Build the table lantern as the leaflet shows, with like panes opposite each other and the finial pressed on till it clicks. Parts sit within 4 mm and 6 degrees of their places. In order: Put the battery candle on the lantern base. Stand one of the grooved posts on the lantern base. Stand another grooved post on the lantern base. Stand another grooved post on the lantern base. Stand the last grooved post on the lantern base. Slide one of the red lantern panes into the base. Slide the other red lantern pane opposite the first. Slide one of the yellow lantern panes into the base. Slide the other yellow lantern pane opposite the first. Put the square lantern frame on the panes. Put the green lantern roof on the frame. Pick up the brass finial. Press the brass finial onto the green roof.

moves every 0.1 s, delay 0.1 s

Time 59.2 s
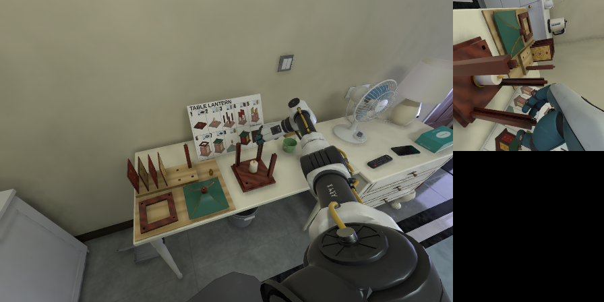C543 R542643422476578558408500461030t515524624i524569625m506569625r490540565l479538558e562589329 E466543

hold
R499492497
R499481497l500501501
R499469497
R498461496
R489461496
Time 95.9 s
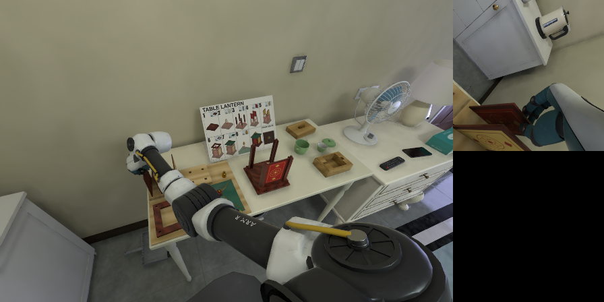C543 R411650380486591540406501466000t515538624i524552625m506552625r490541557l479539553e484599306 E466543

hold
hold
Rl501499501
hold
Rl501499501
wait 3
R499490499
R499481499
R499469499
R500461498
R500451498
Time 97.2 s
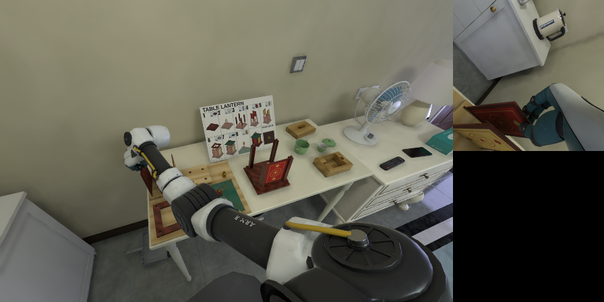C543 R411642380486590540406501466000t515538624i524553625m506552625r490541557l479538553e483599306 E466543

R500445498
R500440499
R504442500
R516449503
R531458506
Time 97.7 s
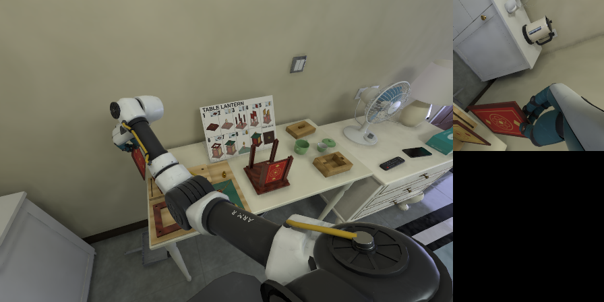C543 R412614380486590540406501466000t515538624i524553625m506552625r490541557l479538553e481593308 E466543

R543467509
R549473511
R552479512499504499500
R553481512500509500500
R551484511500514500500
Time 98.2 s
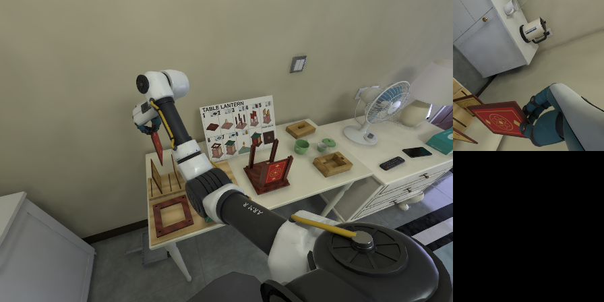C543 R435600386488591541405501470000t515538624i524553625m506552625r490541557l479538553e490595315 E466543

R550486511500518500500
R548487510500520500500
R547489510500521500500
R548489511500520500500
R548490511500520500500
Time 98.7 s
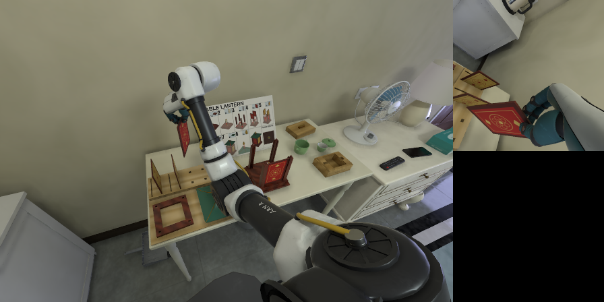C543 R461594392501590543400500502000t515538624i524553625m506552625r490541557l479538553e504601320 E466543

R548491511500520500500
R547492511500520500500
R547492511500520500500
R548493511500520500500
R548493511501520500500
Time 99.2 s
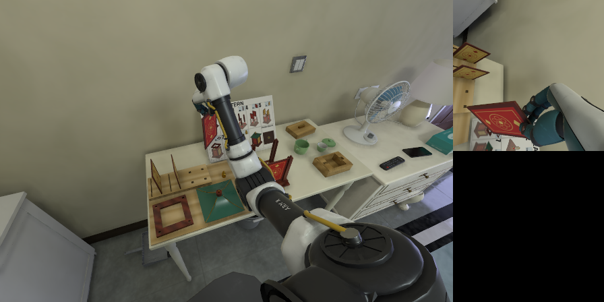C543 R486590399515591540407499537000t515538624i524553625m506552625r490541557l479538553e520603324 E466543

R548494511501520500500
R549495511501520500500
R548496511500520500500
R549496512500521500500
R548498512500520500500
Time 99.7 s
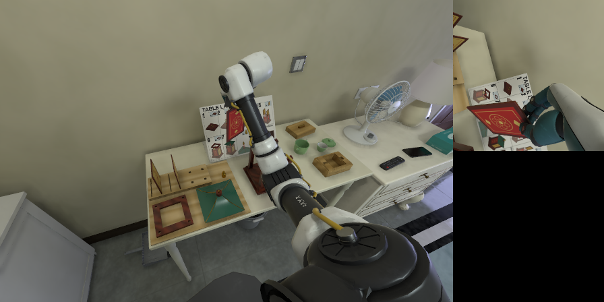C543 R511589405527591532426498567000t515538624i524553625m506552625r490541557l479538553e538602326 E466543

R548500511500520500500
R549501511501520500500
R548504511501519500500
R545508511501518500500
R534517508500513500500
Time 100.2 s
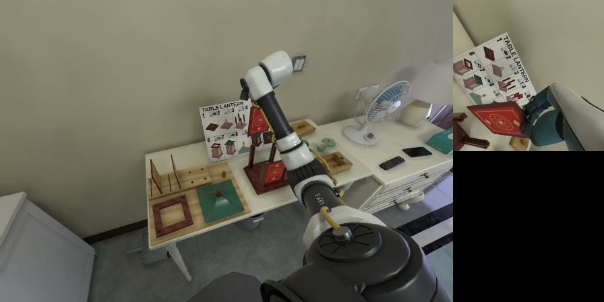C543 R537591412536591522453498588000t515538624i524553625m506552625r490541557l479538553e554598326 E466543

R521523504500508499500
R509523501500504499500
R501519499
R499510498
R499503498
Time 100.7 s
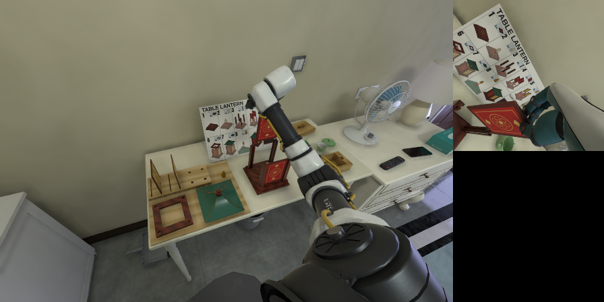C543 R544602414539591517463498593000t515538624i524553625m506552625r490541557l479538553e562600322 E466543

hold
hold
R498497499500499500500
R497495500500497500500
R496495500500497500500
R497497500500497499500
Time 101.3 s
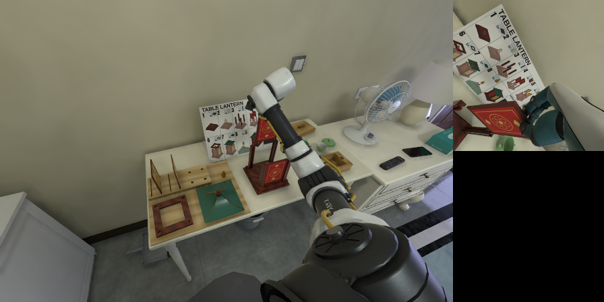C543 R544602414538591518462498592000t515538624i524553625m506552625r490541557l479538553e562600322 E466543

hold
hold
R499498498
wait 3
R499498499
hold
hold
